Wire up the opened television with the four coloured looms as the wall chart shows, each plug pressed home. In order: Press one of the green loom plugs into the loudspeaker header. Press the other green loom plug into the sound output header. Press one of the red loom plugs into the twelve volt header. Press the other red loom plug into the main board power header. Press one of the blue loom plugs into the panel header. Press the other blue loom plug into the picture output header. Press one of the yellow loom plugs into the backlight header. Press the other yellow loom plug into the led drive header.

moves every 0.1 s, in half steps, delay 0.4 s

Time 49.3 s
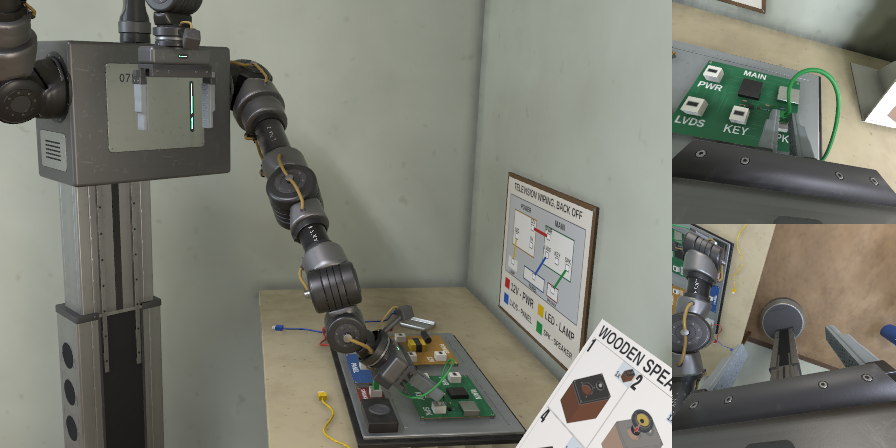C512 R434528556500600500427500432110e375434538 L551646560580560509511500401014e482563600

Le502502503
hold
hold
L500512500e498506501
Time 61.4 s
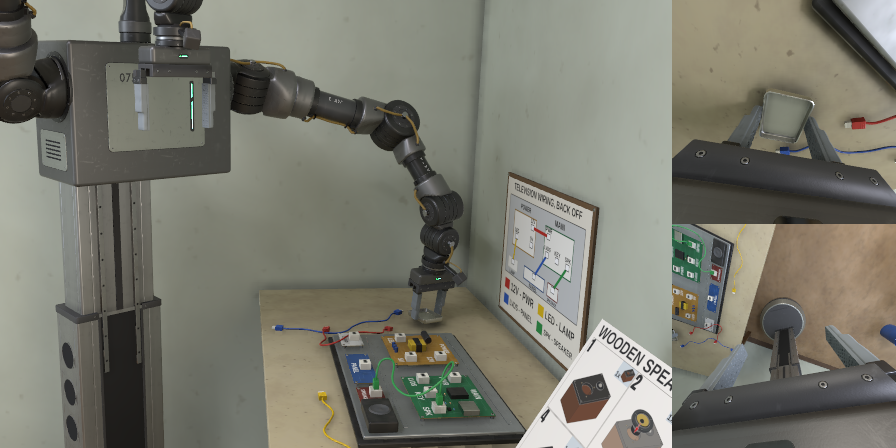C512 R435528556500600500427500432110e375434538 L562656696491598515411499454060e537535702

L509510509500524500500
L506510505500514500500e496512501
L502510503500508500500e495514503
L500506503
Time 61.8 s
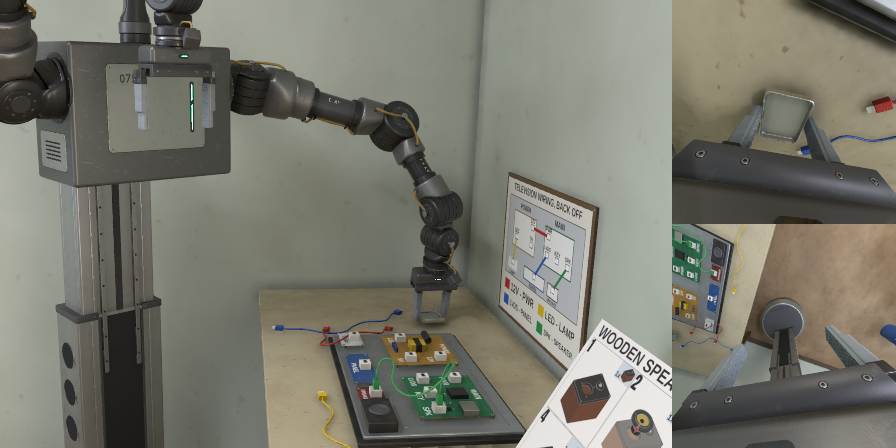C512 R435528556500600500427500432110e375434538 L565657699497598517402500482060e537536703

L500502500
L500500500
hold
hold
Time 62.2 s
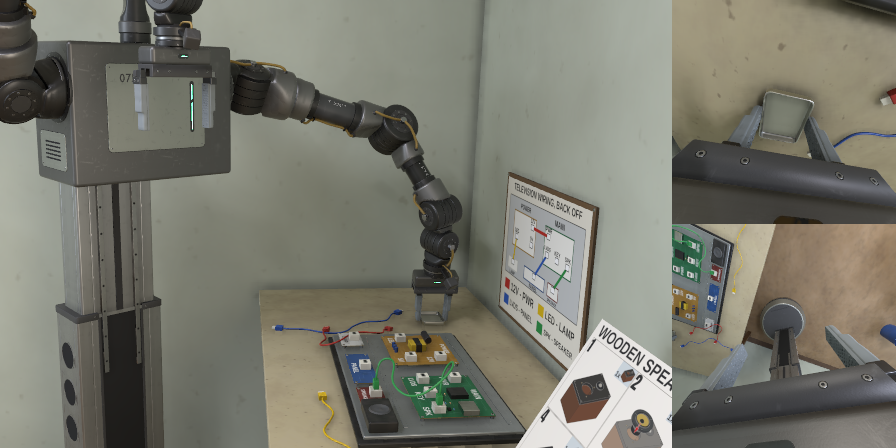C512 R435528556500600500427500432110e375434538 L566659700498598517400500492060e536538703

L500500500500500500516
hold
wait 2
L498496501
L499484498
